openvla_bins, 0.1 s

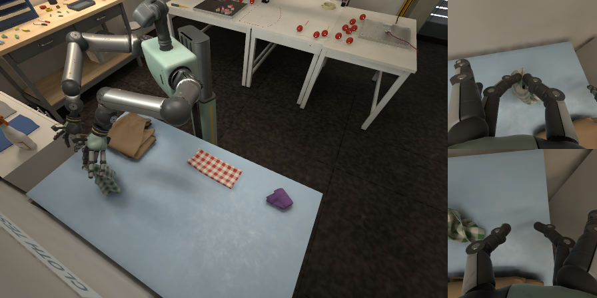R -807 -11 1128, -29 89 34, -87 -39 28, 40, tips 0 -29 145, 23 102 129, 0 28 146, -23 102 129. L -575 58 890, -50 83 26, -71 -56 42, 0, tips 0 9 146, 23 -90 139, 0 -8 148, -23 -80 144. Base. Camera 1824, 0 -60 -80

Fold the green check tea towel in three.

128 128 128 128 128 128 80 128 128 128 128 128 128 128 128 128 128 128 128 133 133 132 130 128 126 0 128 128 128 128 128 128 128 128 128 128 128 128 128 128 128
